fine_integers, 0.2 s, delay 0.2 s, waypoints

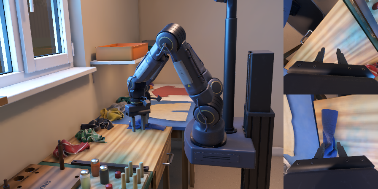R 428 -201 822, -1 -21 -98, -3 98 -21, 40. L 387 134 891, 0 0 -100, 77 64 0, 39. Base. Camera 44 1354 1353, 25 -94 -23, -97 -25 -4
42787,-20100,82216,531,-31149,3287,3965,38727,13421,89064,13302,28428,-13,3914,0,0,0

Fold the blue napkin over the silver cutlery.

41145,-20634,86485,500,-30812,1083,3965,38822,13441,89107,13356,28410,19,3914,-21,24,-1
